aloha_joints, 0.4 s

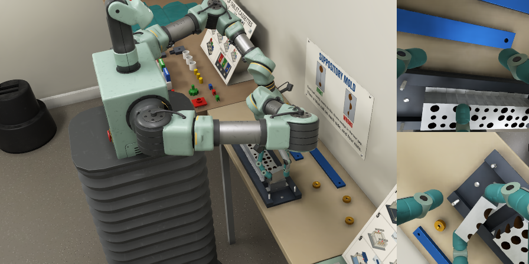R joints 87 22 -107 115 -147 125 129, 420 -154 111, 8 -42 -90, -19 88 -43, 54, tips 0 -32 145, 34 15 146, -34 15 146. L joints 97 27 -119 104 -116 61 17, 513 87 99, 16 -17 -97, 66 -71 23, 85, tips 0 50 147, 44 -25 147, -43 -25 147. Torso joints 456. Base. Camera -49 -1193 1164, 16 78 -61, 96 -28 -10
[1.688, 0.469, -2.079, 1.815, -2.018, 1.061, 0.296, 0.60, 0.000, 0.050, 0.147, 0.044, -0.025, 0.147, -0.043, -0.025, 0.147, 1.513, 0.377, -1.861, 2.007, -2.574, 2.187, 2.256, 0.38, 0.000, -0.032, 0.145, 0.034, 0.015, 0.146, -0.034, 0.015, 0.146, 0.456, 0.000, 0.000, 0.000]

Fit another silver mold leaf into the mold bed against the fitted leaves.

[1.710, 0.487, -2.118, 1.552, -1.632, 1.115, -0.935, 0.60, 0.000, 0.050, 0.147, 0.044, -0.026, 0.147, -0.044, -0.025, 0.147, 1.460, 0.286, -1.800, 1.879, -2.540, 2.252, 2.377, 0.28, 0.000, -0.032, 0.144, 0.022, 0.013, 0.144, -0.022, 0.013, 0.144, 0.456, 0.000, 0.000, 0.000]
